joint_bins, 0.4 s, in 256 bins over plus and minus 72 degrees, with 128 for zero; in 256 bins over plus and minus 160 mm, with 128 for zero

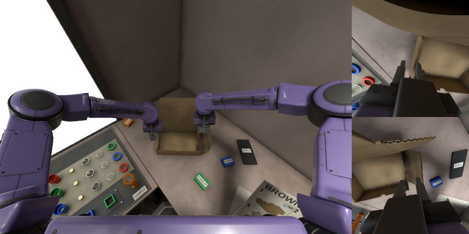R joints 111 28 52 99 -55 -80 86, 493 -141 158, 0 -13 -99, -2 -99 13, 30. L joints 103 25 49 94 -61 -63 77, 498 118 85, 0 -1 -100, -2 -100 1, 28. Torso joints 786. Base. Head 0 52. Camera 123 3 735, 62 0 -79, 0 -100 0

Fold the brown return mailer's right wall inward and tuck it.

102 176 140 120 151 152 50 119 128 129 128 128 128 128 127 75 128 128 128 128 128 128
